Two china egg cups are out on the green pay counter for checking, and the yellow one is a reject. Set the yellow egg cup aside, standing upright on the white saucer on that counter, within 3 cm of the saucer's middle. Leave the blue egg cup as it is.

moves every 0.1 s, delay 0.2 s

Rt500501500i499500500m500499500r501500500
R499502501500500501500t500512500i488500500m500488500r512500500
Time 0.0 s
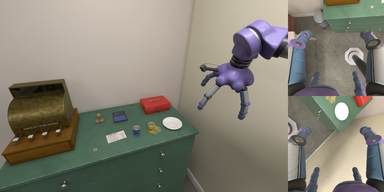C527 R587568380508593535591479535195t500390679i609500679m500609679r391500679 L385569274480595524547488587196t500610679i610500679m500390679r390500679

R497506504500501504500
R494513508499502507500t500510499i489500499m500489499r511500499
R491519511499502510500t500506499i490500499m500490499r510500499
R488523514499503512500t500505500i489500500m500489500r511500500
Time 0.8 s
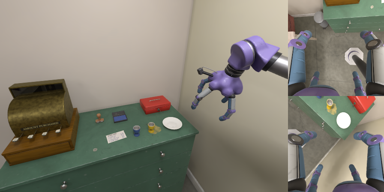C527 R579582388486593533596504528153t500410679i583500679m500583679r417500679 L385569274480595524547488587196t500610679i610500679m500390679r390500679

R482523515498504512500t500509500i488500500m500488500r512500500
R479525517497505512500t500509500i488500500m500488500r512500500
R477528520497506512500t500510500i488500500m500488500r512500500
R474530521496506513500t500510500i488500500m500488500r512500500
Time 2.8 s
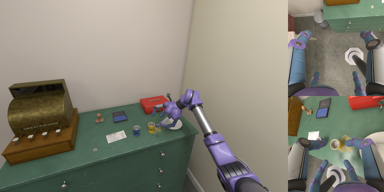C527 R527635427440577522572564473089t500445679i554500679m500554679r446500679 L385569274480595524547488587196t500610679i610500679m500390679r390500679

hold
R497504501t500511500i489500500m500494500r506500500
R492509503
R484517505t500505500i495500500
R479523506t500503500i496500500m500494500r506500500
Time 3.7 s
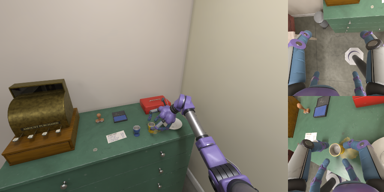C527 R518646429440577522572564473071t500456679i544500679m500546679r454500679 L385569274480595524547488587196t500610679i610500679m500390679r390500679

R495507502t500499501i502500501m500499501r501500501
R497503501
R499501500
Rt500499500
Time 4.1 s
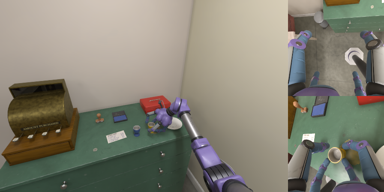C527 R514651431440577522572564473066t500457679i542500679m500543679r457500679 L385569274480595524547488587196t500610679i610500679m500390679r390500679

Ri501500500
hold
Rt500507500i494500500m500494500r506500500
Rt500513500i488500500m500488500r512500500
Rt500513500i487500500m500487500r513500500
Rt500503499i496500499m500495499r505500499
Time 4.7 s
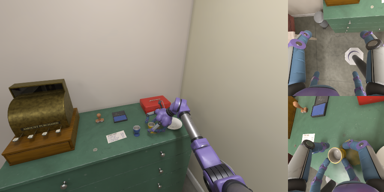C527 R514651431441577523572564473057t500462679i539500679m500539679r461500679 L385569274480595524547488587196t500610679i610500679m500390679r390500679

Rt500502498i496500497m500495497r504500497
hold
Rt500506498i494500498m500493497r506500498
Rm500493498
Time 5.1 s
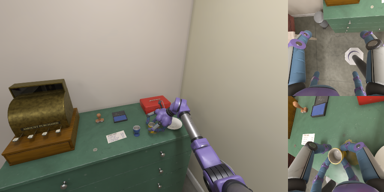C527 R514651431441577523572564473048t500466678i532500678m500534679r469500677 L385569274480595524547488587196t500610679i610500679m500390679r390500679

Rt500505499r504500500
hold
hold
R500495500
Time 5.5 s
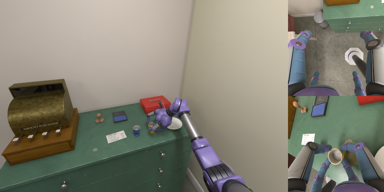C527 R514651431441577523572564473047t500468679i531500678m500534679r470500678 L385569274480595524547488587196t500610679i610500679m500390679r390500679

R501490501
R505481502
R511476504500501501500
R523478510500505500500t500503499i496500499r504500498
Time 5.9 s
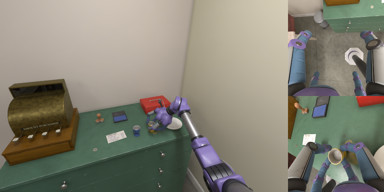C527 R514648431441577523572564473047t500468679i531500678m500534679r470500678 L385569274480595524547488587196t500610679i610500679m500390679r390500679

R536485515499509500500r505500498
R543492518500512500500
R545497518500514500500t500502499m501494498
R545500518500514500500
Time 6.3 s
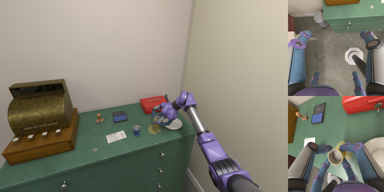C527 R525640436443577528569564466044t500469678i531500678m500533679r471500678 L385569274480595524547488587196t500610679i610500679m500390679r390500679

R544500518500514500500
R542502517501513500500
R537504515501512500500
R527508511500510500500
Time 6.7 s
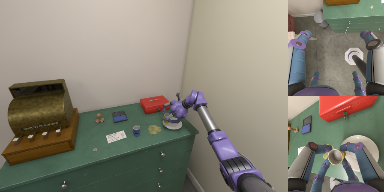C527 R545640444449577538561564453044t500469678i531499678m500533679r471500677 L385569274480595524547487587196t500610679i610500679m500390679r390500679

R517511507500508500500
R508509503
R503505501501502499500
hold
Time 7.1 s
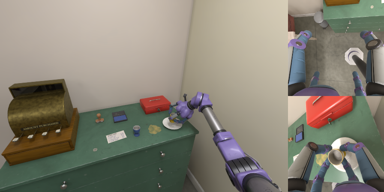C527 R555644448454577545554564445044t500469678i531499678m500533679r471500677 L385569274480595524547488587196t500610679i610500679m500390679r390500679

hold
hold
Ri496502499m500494498
R500501500
R500504500499497499500
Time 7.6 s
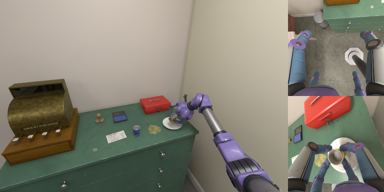C527 R555644449455577546554564445044t500469678i531499678m500533679r471500677 L385569274480595524547488587196t500610679i610500679m500390679r390500679

R500507500497494497500
R499509500496491496500
R499511500496489496500
R499510500497491497500
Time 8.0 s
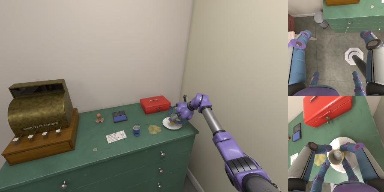C527 R555646448455579541559561447044t500469678i531500678m500533679r471500677 L385569274480595524547488587196t500610679i610500679m500390679r390500679

R499507500498495497500
R499504500
R500502500500499499500
hold
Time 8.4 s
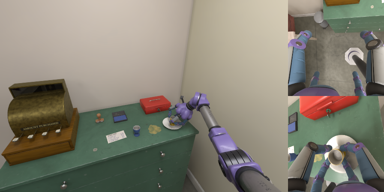C527 R555650448454583533567556452044t500469678i531500678m500533679r471500677 L385569274480595524547488587196t500610679i610500679m500390679r390500679

hold
Rt500501500i497501499m500496499r503501499
Ri499500500m500499500r501500500
Rt500499500i501500500m500501500r499500500
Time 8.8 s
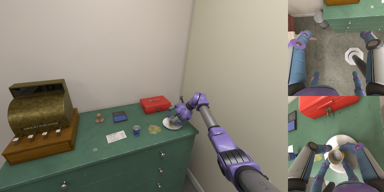C527 R555650448454583533568556452044t500469678i531500678m500532679r471499677 L385569274480595524547488587196t500610679i610500679m500390679r390500679

Rt500497500i503500500m500503500r497500500
Rt500495500i505501500m500505500r495500500
Rt500489500i511501500m500511500r488501501
Rt500491500m500509500
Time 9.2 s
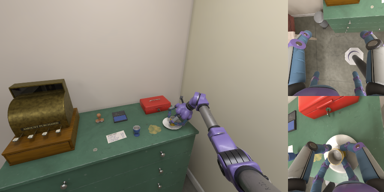C527 R555651448455583533567556452050t500465679i533500678m500535679r468499678 L385569274480595524547488587196t500610679i610500679m500390679r390500679

Rm500506500r492501501
hold
Rr498500500
R501499500i501500500
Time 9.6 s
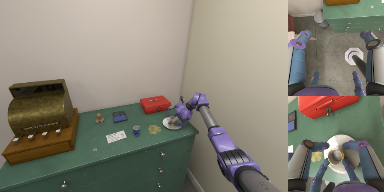C527 R555651448454583533567556452067t500456679i543500679m500543679r458500679 L385569274480595524547488587196t500610679i610500679m500390679r390500679

R503496498
R505491496
R509484493
R513476491
R519467488
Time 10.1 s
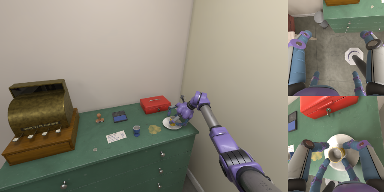C527 R556648447454583533567556452067t500456679i543500679m500543679r457500679 L385569274480595524547488587196t500610679i610500679m500390679r390500679

R521463486
R519466486
R515473489
R509483494
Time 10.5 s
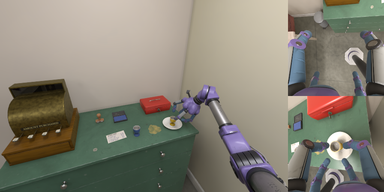C527 R564634442455583534567556452067t500456679i543500679m500543679r457500679 L385569274480595524547488587196t500610679i610500679m500390679r390500679

R504492497
hold
hold
hold
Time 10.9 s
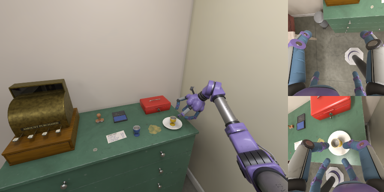C527 R568628439455583533567556452067t500456679i543500679m500543679r457500679 L385569274480595524547488587196t500610679i610500679m500390679r390500679

hold
hold
hold
hold
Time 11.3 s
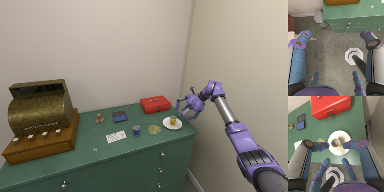C527 R568628439454583533567556452067t500456679i543500679m500543679r457500679 L385569274480595524547488587196t500610679i610500679m500390679r390500679

hold
hold
hold
hold
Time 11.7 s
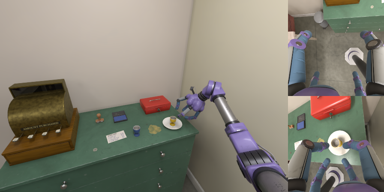C527 R568628439454583533567556452067t500456679i543500679m500543679r457500679 L385569274480595524547488587196t500610679i610500679m500390679r390500679

done
